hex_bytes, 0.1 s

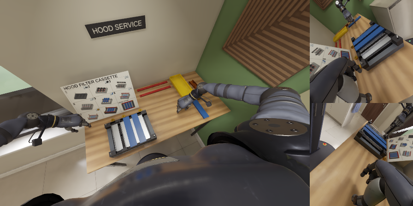R 202 681 358, 0 100 0, -92 0 -38, 34, tips 15 13 124, 15 80 126, 7 44 74, -10 40 66, -21 39 60. L -433 609 198, 0 100 0, -93 0 -38, 40, tips 15 -9 124, 15 -84 126, 6 -44 74, -10 -40 66, -21 -39 60. Base. Head -18 58. Camera 747, 0 85 53, 100 0 0

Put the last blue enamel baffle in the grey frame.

8056D481B800800800A5980080080080080080080080080080080080080080080080080080080080080096B800800800800800800800800800800800800800800800800800800800800
